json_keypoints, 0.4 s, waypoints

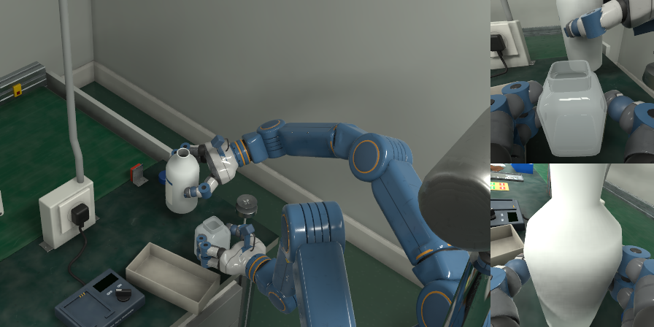R 696 -186 134, 47 83 -30, 88 -45 15, 65, tips 0 -45 116, 15 43 117, -15 43 117. L 550 -138 74, 98 -13 -14, -13 -99 0, 54, tips 0 39 115, 15 -37 117, -16 -38 117. Camera -183 787 1303, 45 -61 -65, -76 -65 8
{"right": {"points": [639.7, -285.2, 169.8, 658.4, -166.5, 127.5, 733.8, -204.6, 140.2], "thumb": [0.0, -44.8, 115.6], "index": [15.2, 42.9, 117.2], "middle": [-15.2, 43.3, 117.2]}, "left": {"points": [432.3, -122.2, 91.2, 545.1, -174.4, 74.1, 554.9, -101.2, 74.0], "thumb": [0.0, 39.1, 115.2], "index": [15.1, -36.6, 117.2], "middle": [-15.6, -38.3, 117.3]}}

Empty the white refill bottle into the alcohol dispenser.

{"right": {"points": [638.0, -285.2, 177.5, 654.1, -177.1, 116.7, 717.4, -195.6, 141.4], "thumb": [0.0, -23.0, 110.6], "index": [15.4, 23.5, 113.2], "middle": [-15.0, 23.9, 113.2]}, "left": {"points": [428.2, -121.8, 85.0, 542.0, -167.0, 68.0, 549.9, -108.5, 67.9], "thumb": [0.0, 19.0, 108.8], "index": [15.0, -18.7, 111.2], "middle": [-13.9, -19.3, 111.4]}}
